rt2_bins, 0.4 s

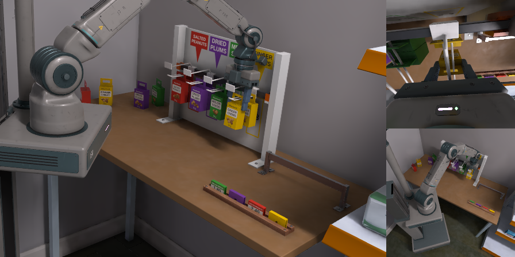R 568 284 194, -5 -6 -100, 72 -69 0, 53. Base. Camera 458 -1290 707, -2 93 -36, 100 5 8

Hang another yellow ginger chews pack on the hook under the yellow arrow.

0 141 141 125 138 119 128 135 128 128 128
